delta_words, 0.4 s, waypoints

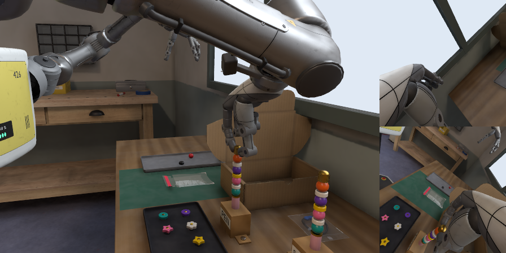R 90 163 485, 0 100 0, -27 0 96, 8, tips 17 34 122, 20 66 124, 7 49 68, -11 47 60. L -33 -16 1137, 0 100 0, -100 0 -2, 104, tips 9 10 133, 25 -112 135, 6 -113 135, -11 -113 131. Camera 323, 0 23 97, 100 0 0

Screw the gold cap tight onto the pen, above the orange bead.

R up 1 away 1 ccw 53 open 1t500501500i499502500m500499510r500498508 L right 0 tipaway 0
